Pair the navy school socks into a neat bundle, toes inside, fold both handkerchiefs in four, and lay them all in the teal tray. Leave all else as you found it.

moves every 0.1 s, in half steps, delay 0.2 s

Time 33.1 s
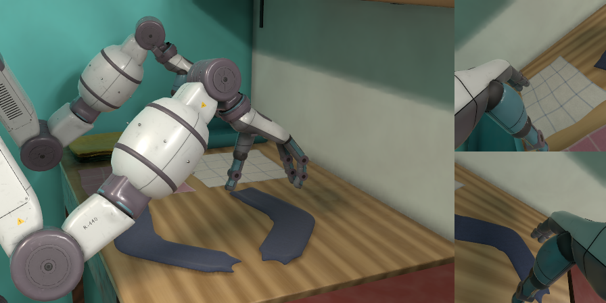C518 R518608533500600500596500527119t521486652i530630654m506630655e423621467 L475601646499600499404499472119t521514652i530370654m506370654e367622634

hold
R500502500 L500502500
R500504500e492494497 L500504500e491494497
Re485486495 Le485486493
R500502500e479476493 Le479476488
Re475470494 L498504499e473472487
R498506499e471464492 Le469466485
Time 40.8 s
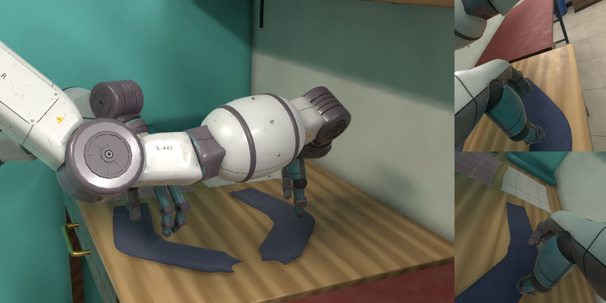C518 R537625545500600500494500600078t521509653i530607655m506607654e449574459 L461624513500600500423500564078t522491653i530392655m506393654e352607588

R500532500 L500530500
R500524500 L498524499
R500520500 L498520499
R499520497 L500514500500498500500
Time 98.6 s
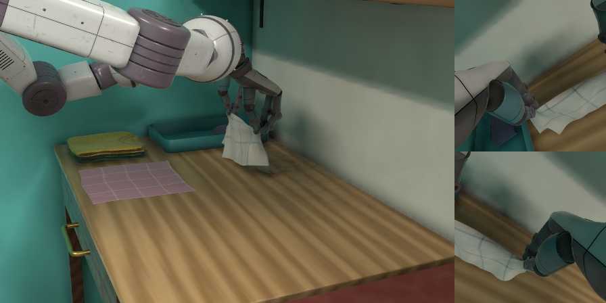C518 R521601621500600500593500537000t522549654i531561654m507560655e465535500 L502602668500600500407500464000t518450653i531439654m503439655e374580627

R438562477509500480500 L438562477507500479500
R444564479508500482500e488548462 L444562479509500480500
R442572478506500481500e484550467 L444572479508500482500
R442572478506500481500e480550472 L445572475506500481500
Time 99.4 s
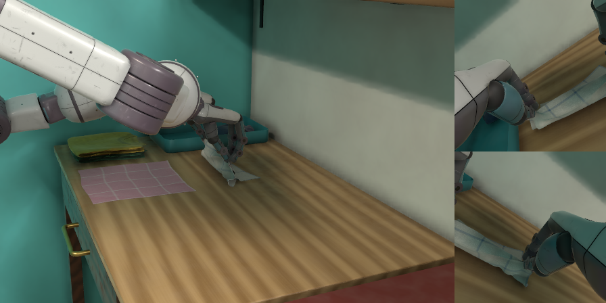C518 R499621613525596510590473535000t522549654i531561654m507560655e461553484 L481622660525596509410527465000t518450653i531440654m503439655e337599614

R427536473508500482500t505537483m500488493e474540476 L428536469506500481500
R448522480504500489500t503526489i498487494m499495496 L448524480504500489500t506476490i498512494m503506495
R474512489t501504497i499506500m498509499 L476514490t504497498i500492501m503492499
R494502498t500489500i500515501m498517500 L494502498t504514501i500482501m501482501
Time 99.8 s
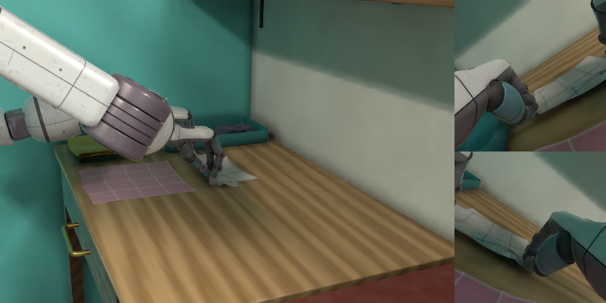C518 R486629608538591515585460533000t522549654i531561654m508560655e456562479 L468631654538592514415540466000t518450653i530442654m503439655e317604604

R496506499t500486500i500520501m500517500 L496506499t504516502i501484502
R494504498t500486501i500513500m500511501 L492504497i500487501m500490501
R492500497t500495500i500504499m500504500 L492498497i500495500m501496500
R492500497 L492498497i500498499
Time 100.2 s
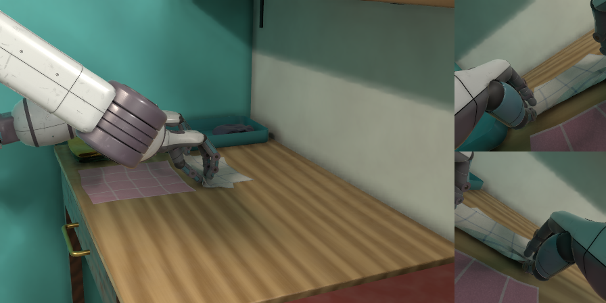C518 R483631606540591515584458533007t522545653i530572655m506573654e455564478 L464633653539591515416542467005t520454652i530429654m505427654e313604601

R494500498t500501500m500499500 L494500498
Ri500499500 Lt500501500
hold
R498500499
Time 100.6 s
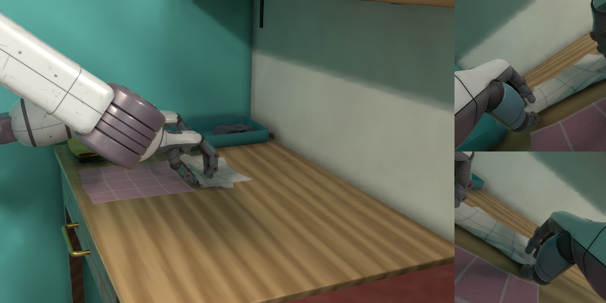C518 R481631606539591515584458533023t521536653i530580654m506580654e455565478 L463633652539591515416542467021t521463653i530421655m506421654e312604601

hold
hold
hold
R502498501
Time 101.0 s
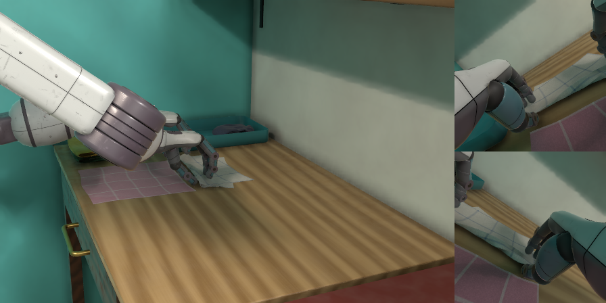C518 R481631606539591515584458533022t521537653i530579654m506579654e455565477 L463633652539591515416542467022t521463653i530421655m506421654e311604601

R504496501 L502498501
hold
hold
hold
R492466497t500497500i500503500m500503500e512488496 L492466497t500502500i500499500m500498500
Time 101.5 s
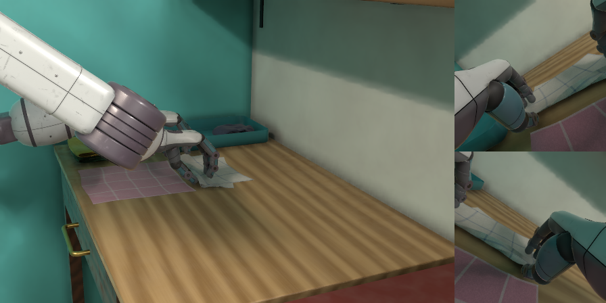C518 R481630606539591515584458533022t521537653i530579654m506579654e455564477 L463632652539591515416542467022t521463653i530421655m506421654e312604601

R488432492499500502500t500494500i500506500m500506500e522474486 L487436495501502503500t500505500i500495500m500495500
R502412469496496511500t500491500i500509500m500509500e539454458 L494430494504508512500t500508500i500492500m500492500
R521422439488490521500t500490500i500510500m500510500e548440428 L505456491506514525500t500510500i500490500m500490500
R540440414485486526500t500489500i500511500m500511500e551434401 L518476489505518534500t500511500i500489500m500489500
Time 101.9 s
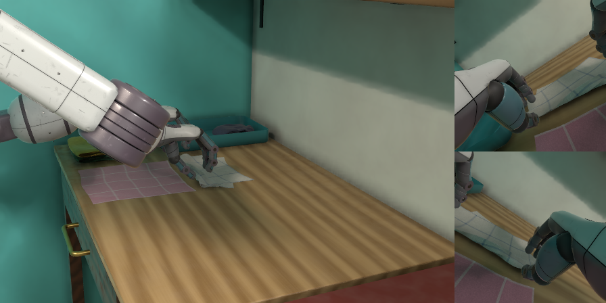C518 R480624605539591515584458533028t521534653i530582654m506582654e457562476 L462626652539591515415542467026t521465653i530419655m506419654e311603602

R549456400485486531500t500489500i500511500m500511500e544434390 L525480488505520535500t500511500i500489500m500489500
R549474392485486531500e535436385 L526486486503524535500t500509500i500492500m500492500
R548478390485486531500e527436389 L525488483502526532500
R548482390485486531500e521436395 L524490485499526529500
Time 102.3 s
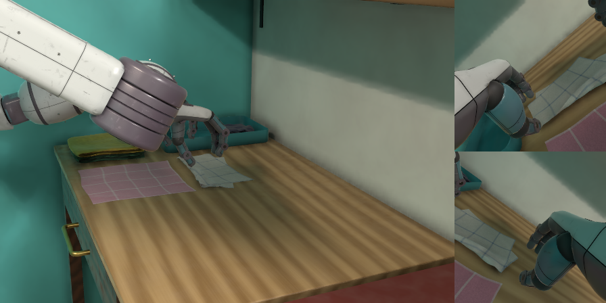C518 R485612590524597510586474543054t521521653i530596654m506596654e466550459 L464620650523596516406526479053t521478653i530405655m506405655e317597617

R546486397486486529500e513440405 L527494484497528528500
R529494432491492520500 L527498484496532524500
R514494471 L529496484495534520500
L524502485494536517500
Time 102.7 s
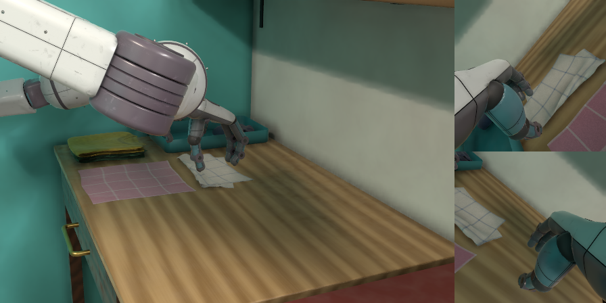C518 R493609569504600502585496553062t521517653i530599654m506599654e470539439 L468619647505599514400505497062t521483653i530401655m506401655e329590630

L523500487494538513500
L524500485494538506500
L523502482494538504500
L524504481496540501500
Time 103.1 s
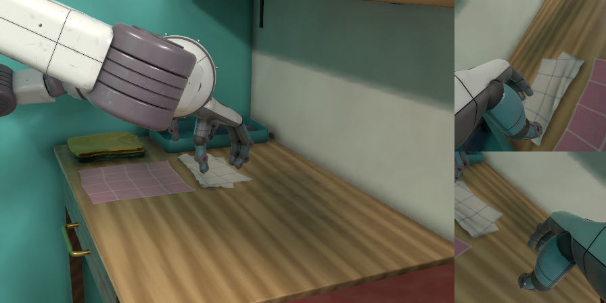C518 R495608565500600500584500554062t521517653i530599654m506599654e470536436 L472618643496599511403493522062t521483653i530401655m506401655e340583637

L523504482494540498500
L521508482495538496500
L520508484498538495500
L520508484498538493500
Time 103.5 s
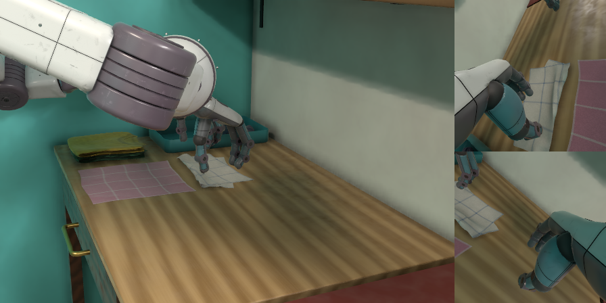C518 R495608565500600500584500554062t521517653i530599654m506599654e470536436 L477619640498600509412493547062t521483653i530401655m506401655e347579640

L520506484499540491500
L520508484501538492500e532498492
L520508486503536492500
L512506489501524496500
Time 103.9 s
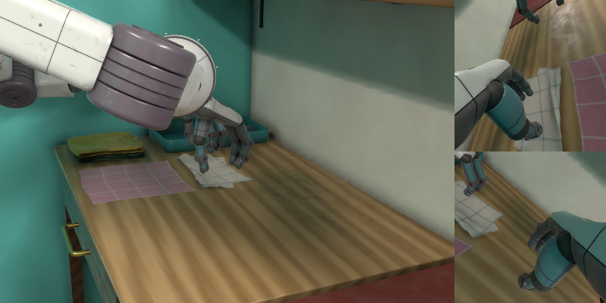C518 R495608565500600500584500554062t521517653i530599654m506599654e470536436 L481620636505600508428498569062t521483653i530401655m506401655e353578640

L506502496
hold
hold
hold
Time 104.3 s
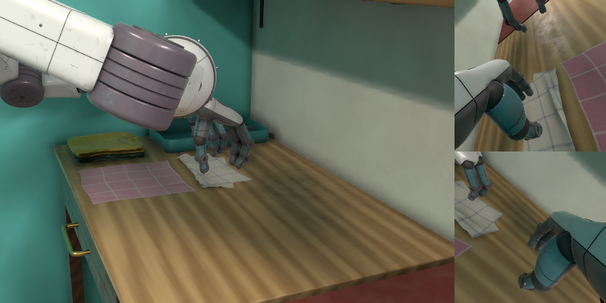C518 R495608565500600500584500554062t521517653i530599654m506599654e470536436 L484622634510599507441500581062t521483653i530401655m506401655e358577639

L510510501497510503500
L519522500496522507500
L523532501494528511500
L519534500496528511500
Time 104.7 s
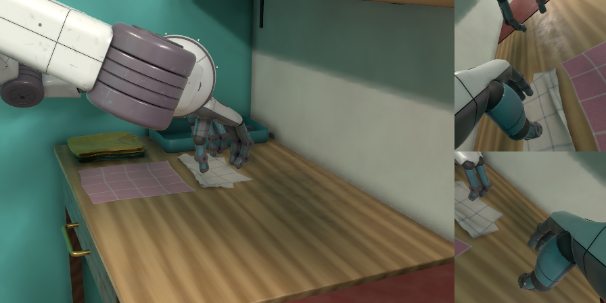C518 R495608565500600500584500554062t521517653i530599654m506599654e470536436 L484622634509599507441500581062t521483653i530401655m506401655e359577638

L515534501496528511500
L508534501496528511500
L504530501496518507500
L501526503
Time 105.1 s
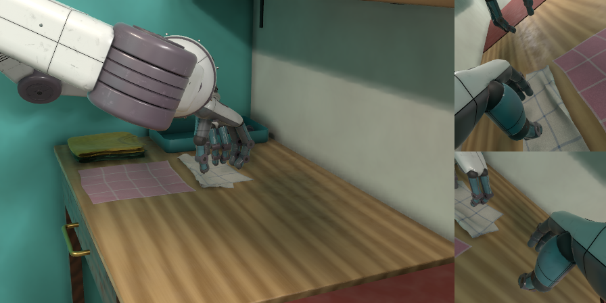C518 R495608565500600500584500554062t521517653i530599654m506599654e470536436 L488629634503600502460500592062t521483653i530401655m506401655e372573636

L500524500
L500522500
L500514500
L498508499502500501500
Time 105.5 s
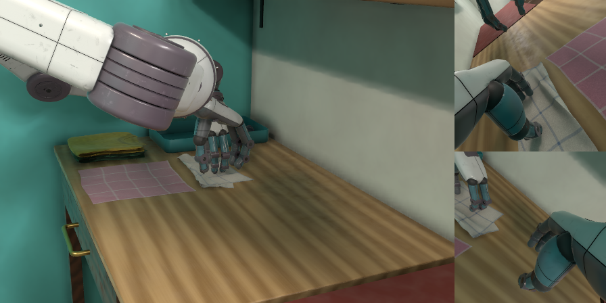C518 R495608565500600500584500554062t521517653i530599654m506599654e470537436 L489634634500600499467501595062t521483653i530401655m506401655e377572634

hold
Li500499500
Lm500499500
Lt501499500
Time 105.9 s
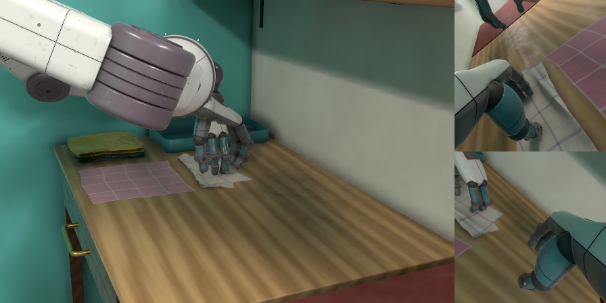C518 R494608565500600500584500554062t521517653i530599654m506599654e470536436 L489635634500600500467500594062t521484653i530402655m506401654e378572634

L500508500t500495500i500503500m500503500
L501508496i500505500m500504500
Lt500495500m500504500
L501508496t501495500i500505500m500504500
Li500505500m500504500
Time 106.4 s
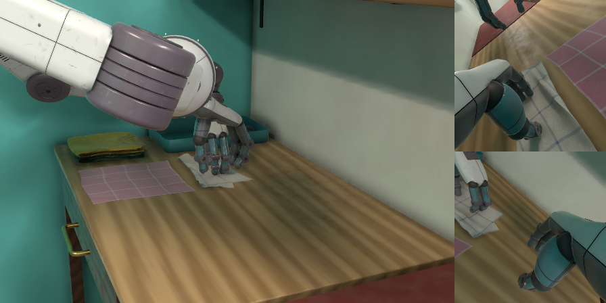C518 R494608565500600500584500554062t521517653i530599654m506599654e470537436 L489635633500600500467500595058t521482653i530404654m506404654e378572634

L501508498t501495500m500504500
Li500505500m500504500
Lt500495500i500505500m500504500
L500508500t500495500i500505500m500504500
